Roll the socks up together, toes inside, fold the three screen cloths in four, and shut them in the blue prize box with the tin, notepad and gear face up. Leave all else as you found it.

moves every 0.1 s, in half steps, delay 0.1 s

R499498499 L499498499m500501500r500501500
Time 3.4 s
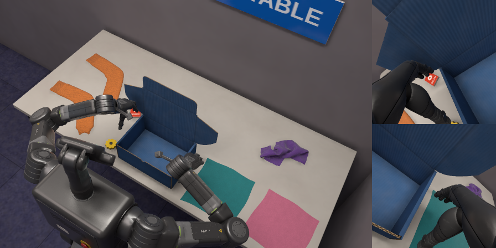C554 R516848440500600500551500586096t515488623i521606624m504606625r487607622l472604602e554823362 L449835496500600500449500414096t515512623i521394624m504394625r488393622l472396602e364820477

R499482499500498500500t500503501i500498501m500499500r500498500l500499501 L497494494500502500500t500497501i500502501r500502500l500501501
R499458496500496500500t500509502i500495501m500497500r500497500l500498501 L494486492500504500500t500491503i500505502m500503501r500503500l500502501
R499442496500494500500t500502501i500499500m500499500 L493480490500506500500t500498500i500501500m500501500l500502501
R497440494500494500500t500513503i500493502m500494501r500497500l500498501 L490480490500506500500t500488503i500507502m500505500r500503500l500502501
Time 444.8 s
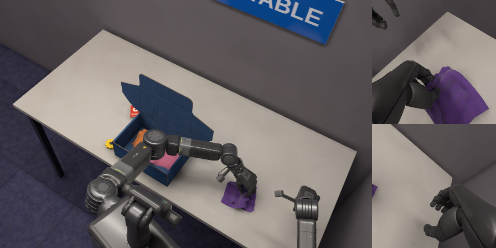C554 R624834398503600506550493586040t514519624i521574626m504574625r487574622l473577610e599805298 L577865424501600499415502553000t518454621i521439626m505441625r487445622l472444609e480811446

hold
Lt502473485
hold
L497486500i499523491
L494466500500500497500r500501500e494482508
L492452503499500496500l501501500e490476513
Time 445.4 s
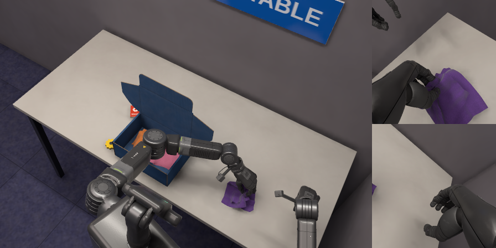C554 R624834398503600506550493586040t514519624i521574626m504574625r487574622l473577610e599805298 L577864424501600499415502553000t520454621i525440626m504441625r487445622l472444609e480809447

L487450504499500496500t500472484m500511495e489478514
L487452504497500497500r500501500e487482513
Re501494501 L484454504497500497500
L483458506497500497500l500501500
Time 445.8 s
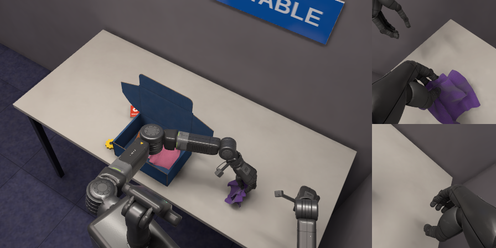C554 R624834398503600506550493586040t514519624i521574626m504574625r487574622l473577610e599805298 L575854425504600497415505552000t520454621i528441626m503441625r487447622l473445609e477805450

R497496500 L482464507497500497500
L480470506497502497500
L476472507497500494500
L472474509499500493500
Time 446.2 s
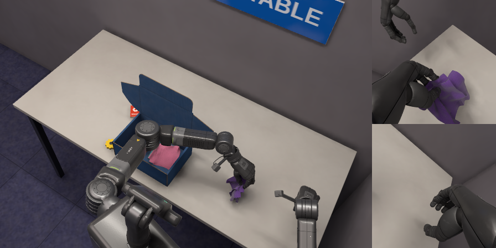C554 R624834398503600506550493586040t514519624i521574626m504574625r487574622l473577610e599804298 L572847426506600496415508553000t520454621i528441626m503441625r487447622l473446609e472803453

L466476511500500494500
L463476511499500496500
L460478514497500494500
L456480516497500494500
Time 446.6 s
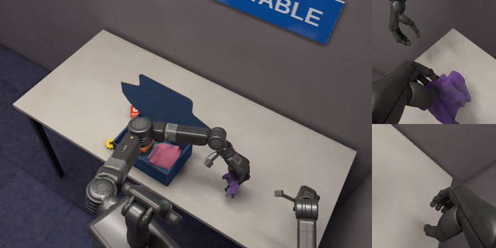C554 R624834398503600506550493586040t514519624i521574626m504574625r487574622l473577610e599804298 L566842428511599495416512552000t520454621i528441626m503441625r487447622l473446609e463802456

L452484517499500493500
L449486517499500493500
L445490518497500494500e441496511
L455492514499500496500
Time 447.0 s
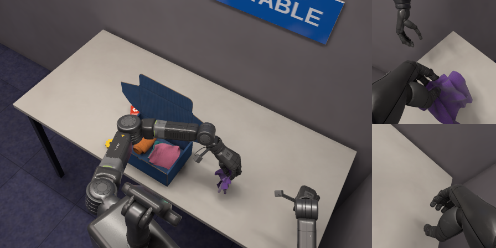C554 R623834398503600506550493586040t514519624i521574626m504574625r487574622l473577610e599804298 L556839432516599494416517552000t520454621i528441626m503441625r487447622l473446609e451802458

L476496507
hold
hold
hold
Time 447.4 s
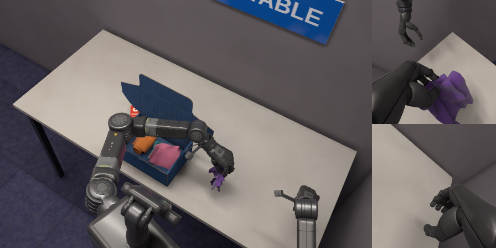C554 R623834398503600506550493586040t514519624i521574626m504574625r487574622l473577610e599804298 L552839433517598494417518552000t520454621i528441626m503441625r487447622l473446609e448802459

hold
hold
L499496499
hold
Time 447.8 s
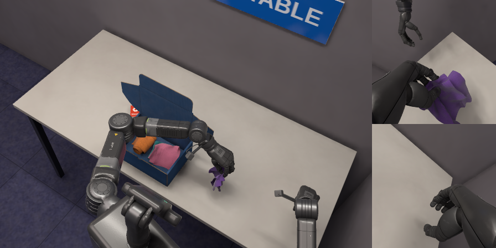C554 R623834398503600506550493586040t514519624i521574626m504574625r487574622l473577610e599804298 L552839433517598494416518552000t520454621i528441626m503441625r487447622l473446609e448802459

hold
L499498499
hold
hold
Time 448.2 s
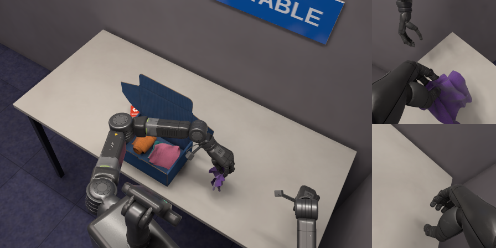C554 R623834398503600506550493586040t514519624i521574626m504574625r487574622l473577610e599804298 L552839433517598494416518552000t520454621i528441626m503441625r487447622l473446609e448802459

hold
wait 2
L494480494503500503500
L492464492506500506500
L489454489507500507500
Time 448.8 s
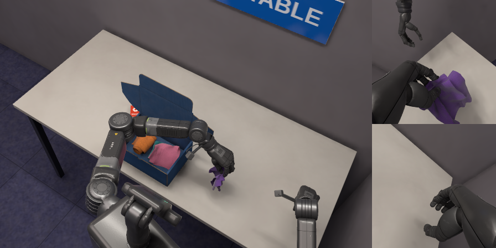C554 R623834398503600506550493586040t514519624i521574626m504574625r487574622l473577610e599804298 L551836432515599495416515552000t520454621i528441626m503441625r487447622l473446609e449800459

L489456489506500508500
L489454489506500508500
L490458490507500507500
L493472493
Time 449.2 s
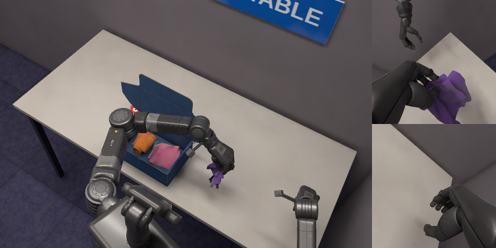C554 R623834398503600506550493586040t514519624i521574626m504574625r487574622l473577610e599804298 L549827431510600500416508553000t520454621i528441626m503441625r487447622l473446609e451794459

hold
L497496500
hold
hold
hold
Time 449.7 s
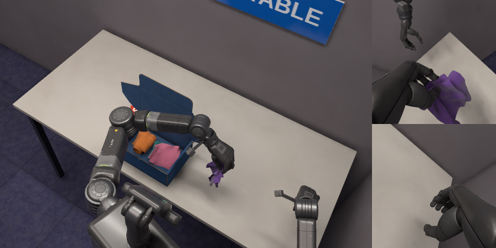C554 R623834398503600506550493586040t514519624i521574626m504574625r487574622l473577610e599804298 L549826430509600501415507553000t520454621i528441626m503441625r487447622l473446609e451793460

B499503500
B497511500
B495521500
B492532500
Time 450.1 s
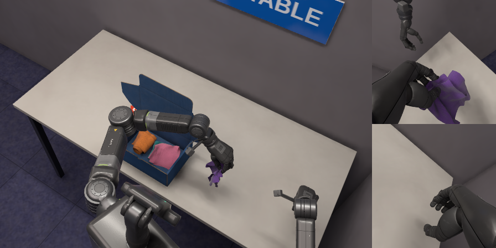C554 R621834400503600506550493586040t514519624i521574626m504574625r487574622l473577610e595804300 L546826432509600501415507553000t520454621i528441626m503441625r487447622l473446609e447793462

B490542500
B488550501
B486556501
B485560500
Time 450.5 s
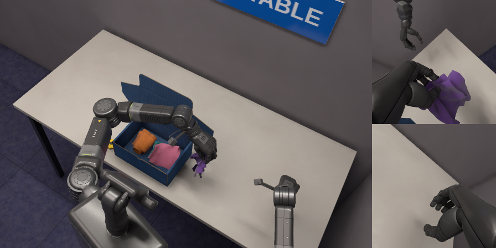C554 R601834413503600506549493587040t514519624i521574626m504574625r487574622l473577610e577804312 L526826445509600501415507553000t520454621i528441626m503441625r487447622l473446609e428793474

B485563500
L500498497 B484564500
B484562500
B485559501
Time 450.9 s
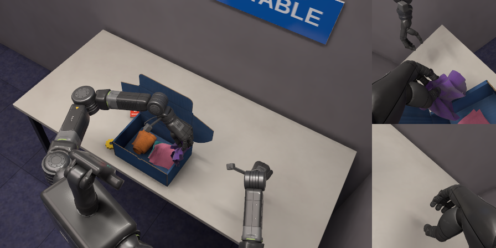C554 R577834428503600506550493587040t514519624i521574626m504574625r487574622l473577610e553804327 L502826460509600501415507553000t520454621i528441626m503441625r487447622l473446609e404793488

B487555501
B489548500
B490540500
B492530500
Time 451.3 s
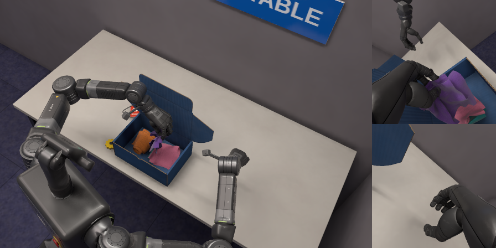C554 R558834440503600506549493587040t514519624i521574626m504574625r487574622l473577610e534804339 L483826472509600500415508553000t520454621i528441626m503441625r487447622l473446609e386793500

B495519500
B498509500
hold
hold
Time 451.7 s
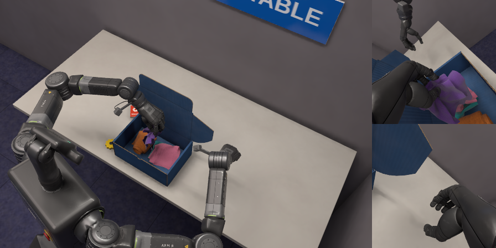C554 R554834442503600506550493587040t514519624i521574626m504574625r487574622l473577610e529804342 L479826474509600501415508553000t520454621i528441626m503441625r487447622l473446609e381793503

hold
hold
hold
hold
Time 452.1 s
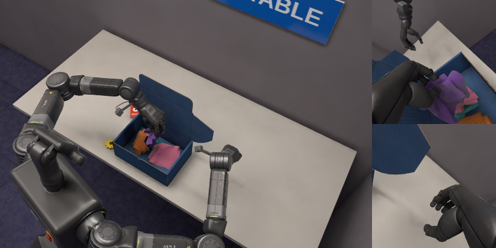C554 R554834442503600506549493587040t514519624i521574626m504574625r487574622l473577610e530804342 L479826474509600501415507553000t520454621i528441626m503441625r487447622l473446609e381793503

hold
hold
hold
hold
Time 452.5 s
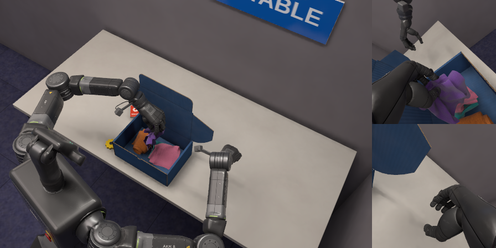C554 R554834442503600506550493587040t514519624i521574626m504574625r487574622l473577610e530804342 L479826474509600501415507553000t520454621i528441626m503441625r487447622l473446609e381793503

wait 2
L487518507503500503500
L477536517507500507500
L476548521507500510500
L482544516507502510500
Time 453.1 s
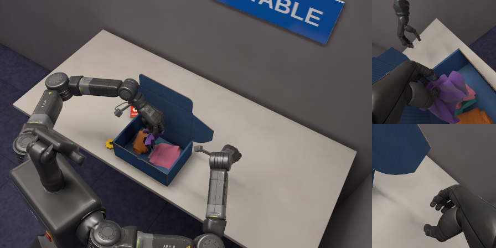C554 R554834442503600506549493587040t514519624i521574626m504574625r487574622l473577610e530804342 L477831476506600504415503553000t520454621i528441626m503441625r487447622l473446609e379795503

L489544508507502510500
L496542504508500508500
L501542499507500507500
L507540496504500504500
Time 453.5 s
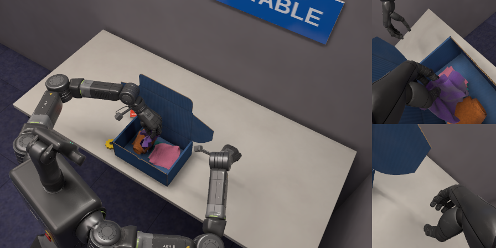C554 R554834442503600506550493587040t514519624i521574626m504574625r487574622l473577610e530804342 L475840479499600508415495553000t520454621i528441626m503441625r487447622l473446609e381797503

L511538492503500503500
L516536490503500503500
L520532486503500503500e528506494
L521530484500500503500
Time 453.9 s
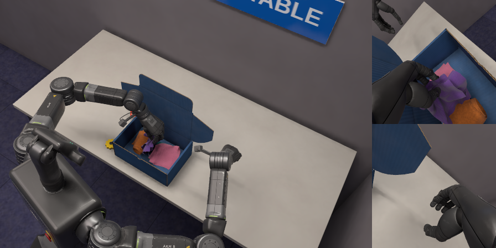C554 R554834442503600506550493587040t514519624i521574626m504574625r487574622l473577610e530804342 L478848477497599510416491553000t519454621i528441626m503441625r487447622l473446609e385800502

L525526483
L525526483500500503500
L527524482
L530524482
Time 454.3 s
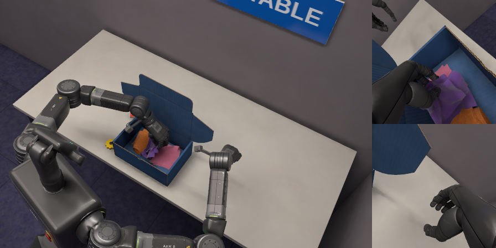C554 R554834442503600506550493587040t514519624i521574626m504574625r487574622l473577610e530804342 L483854474494599510416490553000t519454621i528441626m503441625r487447622l473446609e392802500

L533526479497500497500
L531526477494500497500
L530526479493500496500
L527520482494500494500
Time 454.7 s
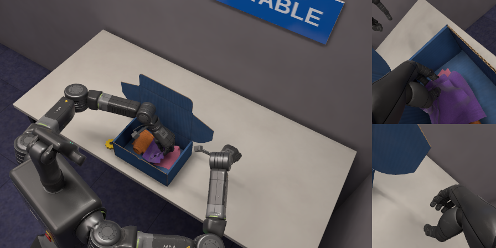C554 R554834442503600506550493587040t514519624i521574626m504574625r487574622l473577610e530804342 L490860470495600508416492553000t519454621i528441626m503441625r487447622l473446609e398806497

L521516484497500494500
L517512489497498494500
L513510490497498494500
L508508492497500494500
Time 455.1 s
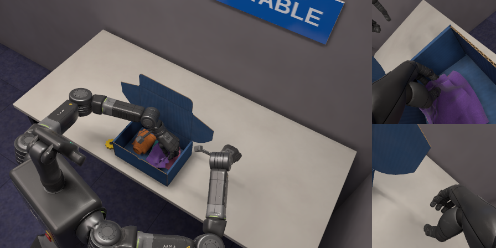C554 R554834442503600506550493587040t514519624i521574626m504574625r487574622l473577610e530804342 L495864467498600505415496553000t519454621i528441626m503441625r487447622l473446609e401810495

L507504493497500494500
L504502496
hold
L497500500499500499500
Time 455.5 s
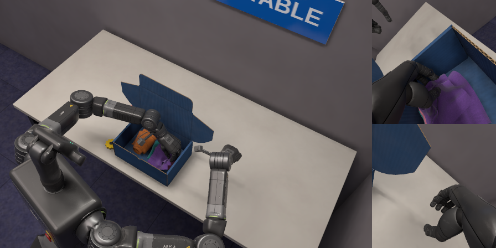C554 R554834442503600506550493587040t514519624i521574626m504574625r487574622l473577610e530804342 L497865465501600503415499553000t519454621i528441626m503441625r487447622l473446609e401811495

hold
L497498500
hold
L497498500t500475487i491520492m502510496l500499500
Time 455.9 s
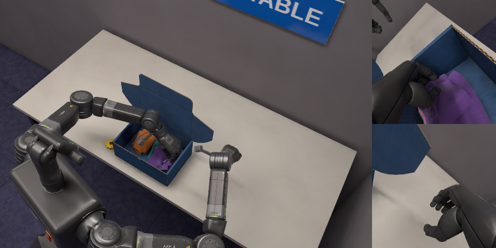C554 R554834442503600506550493587040t514519624i521574626m504574625r487574622l473577610e530804342 L497865465502600503415500553000t519454621i528441626m503441625r487447622l473446609e401811495

L496498501t498488495i492513496m501507498r500498500l500497500
L493500501t497508502i495503499m501500500r500493500l500494500
L493500501500500497500t498514503i499500499m501499499r500492500l500494500
L494500503t498515503i499499499r500493500l500493500
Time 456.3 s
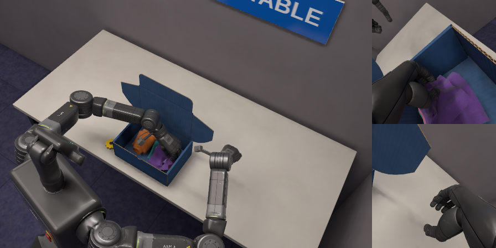C554 R554834442503600506550493587040t514519624i521574626m504574625r487574622l473577610e530804342 L496866466502600503415501553006t516461623i521441626m504439626r487441622l473440609e400811495

L494498503499500499500t499515501i499494499m501496499r500494500l500493500
Lt500507501i500496500m500497500
L496498501499500499500t500505500i500494500m500494500r500494500l500494500
L496498501
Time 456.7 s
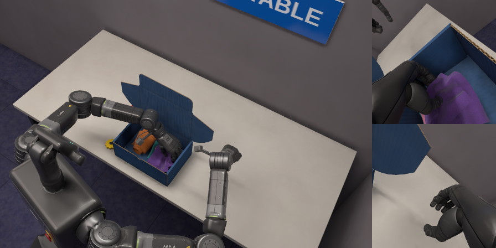C554 R554834442503600506550493587040t514519624i521574626m504574625r487574622l473577610e530804342 L496866466503600502415502553023t515473625i521435625m504435625r487434622l473433609e399812495

L496498501500500497500t500504500i500494500m500494500r500494500l500494500
L496498501i500496500r500497500
L496498501499500499500t500506500i500494500m500494500r500494500l500494500
hold
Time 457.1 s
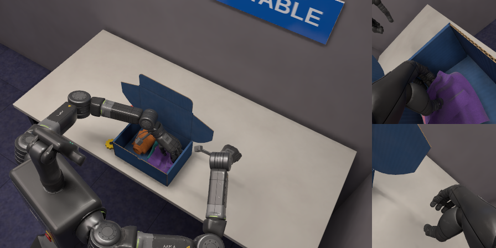C554 R554834442503600506549493587040t514519624i521574626m504574625r487574622l473577610e530804342 L495866466504600502415503553034t515477625i521429625m504429625r487428622l473426609e398812495

hold
L499496499
L499494499e500492503
L497488500
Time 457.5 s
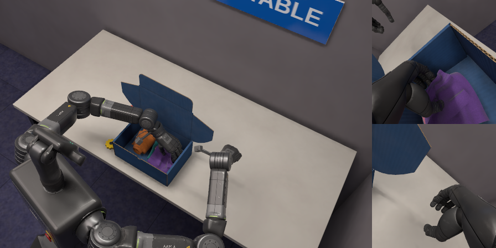C554 R554834442503600506550493587040t514519624i521574626m504574625r487574622l473577610e530804342 L495866466504600501415503553040t514480625i521426625m504426625r487425622l473424609e398812496

L497484500
L494478500
L494472500
L494468503
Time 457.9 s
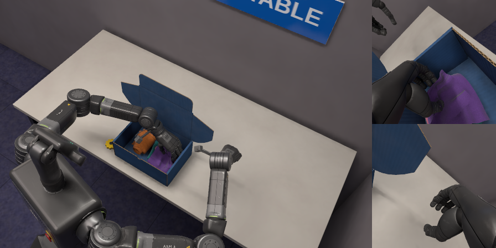C554 R554834442503600506549493587040t514519624i521574626m504574625r487574622l473577610e530804342 L495862467504600501415503553040t514480625i521426625m504426625r487425622l473424609e398810496

L493464504
L489462506
L487460507
L483458511
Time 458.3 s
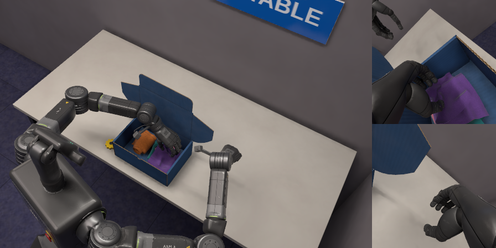C554 R554834442503600506550493587040t514519624i521574626m504574625r487574622l473577610e530804342 L493854468504600501415503553040t514480625i521426625m504426625r487425622l473424609e396806498

L480454514
L482462513
L489480506
hold
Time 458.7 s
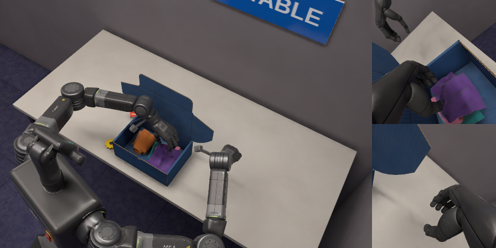C554 R554834442503600506550493587040t514519624i521574626m504574625r487574622l473577610e530804342 L490848470505600501415503553040t514480625i521426625m504426625r487425622l473424609e393803499

hold
L499518490t501496500i500502500m500503500r500504500l500502500
L497538480499500501500t501494499m500501500r500506500l500505500e504514496
L494548475t502482496i500508499m500504499l500505500e506518494
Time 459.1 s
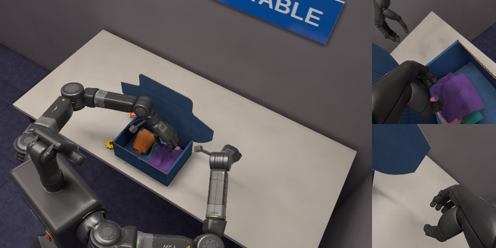C554 R554834442503600506550493587040t514519624i521574626m504574625r487574622l473577610e530804342 L490851468504600501415503553035t515477624i521428625m504427625r487429622l473426609e393805499

L496544479497500503500t500496500i500504500m500504500r500504500e504520493
L496540482t499500501i500507500m500509500r500506500l500505500e504520493
L496536487497500500500t499502502i500503501m500509501r500506500l500505500e503518494
L496534490i500504500m500505500r500505499l500505500
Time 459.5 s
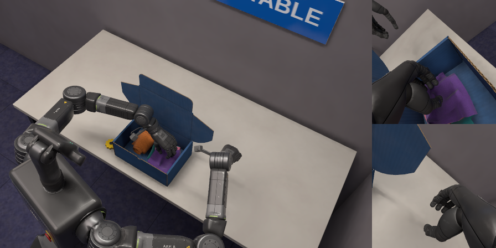C554 R554834442503600506550493587040t514519624i521574626m504574625r487574622l473577610e530804342 L490860464502600499415503553022t515472624i521435625m504436625r487435622l472432609e394809498

L494530494500500500500t500496500i500504500m500503500l500504500
L494526494t501492498i500505499m500503499
L494524494t502483494i500509497m500506498
L496522496t500499500i500501500m500501500
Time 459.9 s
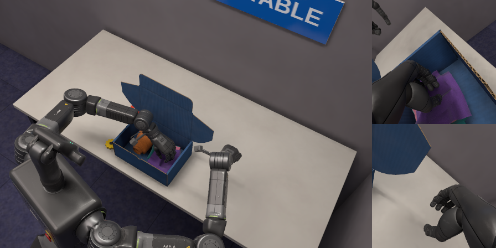C554 R554834442503600506550493587040t514519624i521574626m504574625r487574622l473577610e530804342 L489867463502600499415503553007t516462622i521441624m504441624r487438621l472436609e394812497

L496522499t500496499i500502500m500501500
L496518499t499509503i500496502m500497501
L496514499t499506502
hold
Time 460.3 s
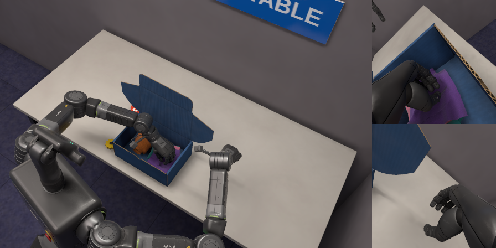C554 R554834442503600506549493587040t514519624i521574626m504574625r487574622l473577610e530804342 L489871463502600499415503553011t515465624i521440625m504439625r487438621l472436609e393814496

L497502500
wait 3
L497498500
L492498503
L484498507
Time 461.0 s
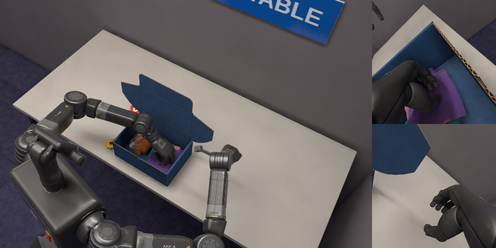C554 R554834442503600506550493587040t514519624i521574626m504574625r487574622l473577610e530804342 L488871463502600499415503553014t515467624i521439626m504439625r487438621l472436609e393814496

L482498510
L482498510
L483498509
L486498508
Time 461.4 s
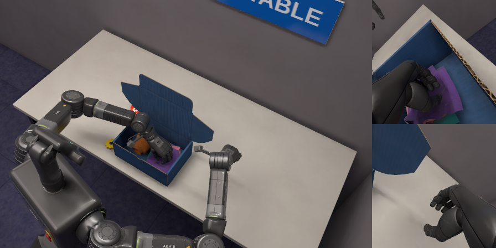C554 R554834442503600506549493587040t514519624i521574626m504574625r487574622l473577610e530804342 L485871465502600499415503553014t515467624i521439626m504439625r487438621l472436609e389814497

L487498507
L489498506
L490498504
L492496503
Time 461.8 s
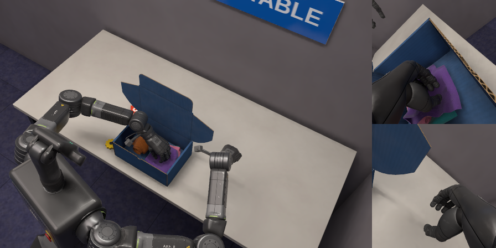C554 R554834442503600506550493587040t514519624i521574626m504574625r487574622l473577610e530804342 L483871466502600499415503553014t515467624i521439626m504439625r487438621l472436609e387814498

L494492503
L496486501
L497478503
L499470504
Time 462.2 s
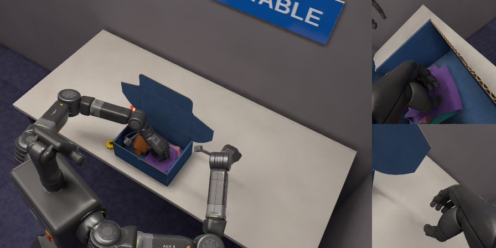C554 R554834442503600506550493587040t514519624i521574626m504574625r487574622l473577610e530804342 L482869467502600499415503553014t515467624i521439626m504439625r487438621l472436609e386813498

L499464504
L499460504
L499452507e500472508
L499444510503500497500
